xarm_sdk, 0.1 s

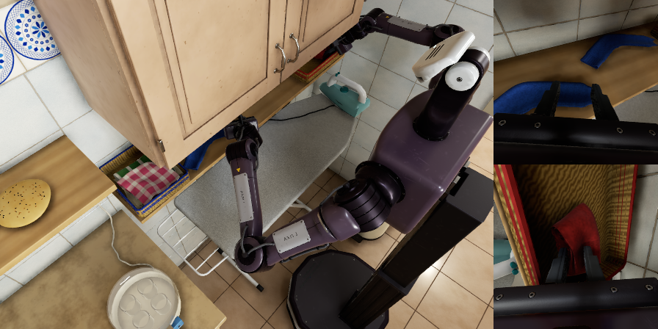R 660 -539 1167, 64 0 -77, 77 0 64, 22. L 618 92 1229, 75 -43 -50, -50 -87 0, 44. Base. Camera -4 674 2140, 41 -42 -81, -73 -68 -2
right.set_servo_cartesian([659.8, -538.5, 1166.5, 140.0, -0.2, 90.2])
right.set_gripper_position(173)
left.set_servo_cartesian([618.0, 92.0, 1228.9, -179.7, -60.1, -30.2])
left.set_gripper_position(342)
base.move(0.0, 0.0, 0.0)

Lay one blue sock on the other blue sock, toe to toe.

right.set_servo_cartesian([661.5, -538.5, 1168.1, 139.9, 0.2, 90.2])
right.set_gripper_position(204)
left.set_servo_cartesian([618.1, 92.1, 1228.8, -179.8, -60.1, -30.1])
base.move(0.0, -0.1, 0.0)
